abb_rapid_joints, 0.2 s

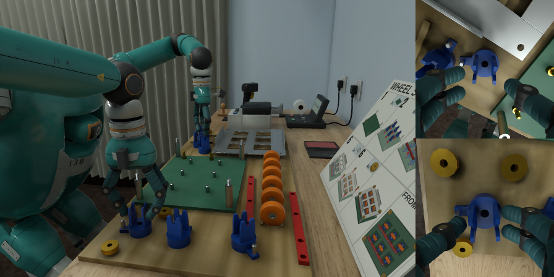R joints 131 88 -101 127 99 -74 55, 429 -246 812, 0 0 -100, 99 15 0, 36, tips 0 -28 145, 12 25 146, -12 25 146. L joints 136 82 -100 122 -75 78 3, 447 215 847, -1 0 -100, 49 -87 -1, 40, tips 0 29 145, 12 -28 146, -12 -28 146. Torso joints 331. Base. Camera 669 -655 1083, -22 93 -29, 97 22 -4
T_ROB_R: MoveAbsJ [130.6,87.8,-100.9,126.7,99.2,-74.0,54.7], vmax, fine, tool0;
T_ROB_R: g_MoveTo 36.1;
T_ROB_R: Set_thumb [0.0,-27.9,145.1];
T_ROB_R: Set_index [11.5,25.4,146.3];
T_ROB_R: Set_middle [-11.5,25.4,146.3];
T_ROB_L: MoveAbsJ [135.5,81.9,-99.5,121.6,-74.9,77.5,3.5], vmax, fine, tool0;
T_ROB_L: g_MoveTo 40.2;
T_ROB_L: Set_thumb [0.0,29.0,145.2];
T_ROB_L: Set_index [11.5,-28.2,146.2];
T_ROB_L: Set_middle [-11.5,-28.2,146.2];
Set_torso [330.8];
Set_base [0.0,0.0,0.0];

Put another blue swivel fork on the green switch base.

T_ROB_R: MoveAbsJ [129.8,87.6,-101.2,126.7,98.3,-73.1,54.9], vmax, fine, tool0;
T_ROB_R: g_MoveTo 26.7;
T_ROB_R: Set_thumb [0.0,-23.9,145.1];
T_ROB_R: Set_index [11.5,22.0,146.2];
T_ROB_R: Set_middle [-11.5,22.0,146.2];
T_ROB_L: MoveAbsJ [135.4,81.8,-99.5,121.3,-74.8,77.6,3.7], vmax, fine, tool0;
T_ROB_L: g_MoveTo 40.5;
T_ROB_L: Set_thumb [0.0,29.2,145.2];
T_ROB_L: Set_index [11.5,-28.5,146.1];
T_ROB_L: Set_middle [-11.5,-28.5,146.1];
Set_base [0.0,0.2,0.0];
